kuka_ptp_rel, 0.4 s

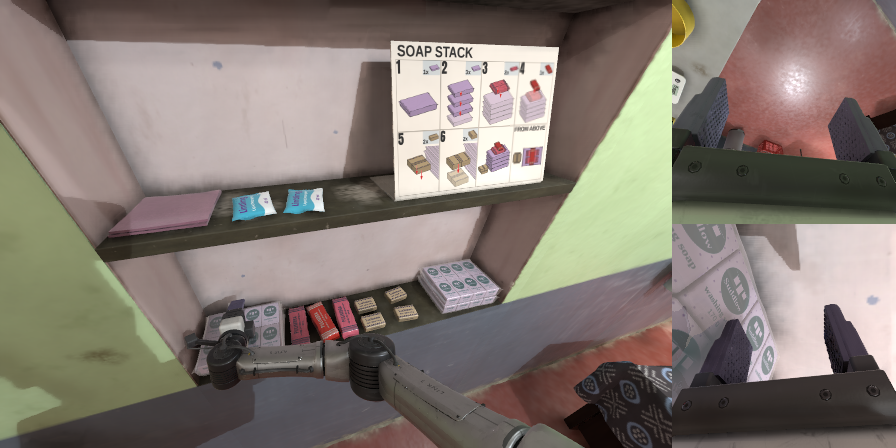R joints 55 12 -67 68 -20 -79 -2, 729 -129 126, 84 -46 -29, 25 -14 96, 68. L joints -32 127 38 99 120 -85 29, 489 387 409, 0 0 -100, 0 -100 0, 94. Torso joints 465. Head -42 33. Camera 228 -61 716, 62 -57 -54, -67 -74 0

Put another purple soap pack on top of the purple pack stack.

R: PTP_REL {A1 -2.53, A2 0.64, A3 -0.65, A4 7.62, A5 -1.64, A6 -6.30, A7 -0.53}
R: GRIP(69.9)
L: PTP_REL {A1 -0.13, A2 0.09, A3 0.04, A4 -0.11, A5 0.00, A6 0.11, A7 -0.03}
